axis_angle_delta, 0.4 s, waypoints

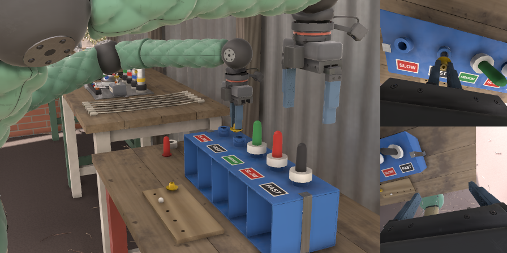R 721 -440 398, 0 0 -100, 0 -100 0, 110. L 839 63 218, 0 0 -100, 0 -100 0, 15. Base. Camera 236 -1101 611, 35 89 -29, 93 -37 -2

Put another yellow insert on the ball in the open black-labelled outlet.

right position: 0.0 0.1 0.1
left position: 1.1 0.1 -0.8; rotation: 0.09 -1.00 -0.01 0.3; gripper: 0.0
base: 0.0 0.0 0.0
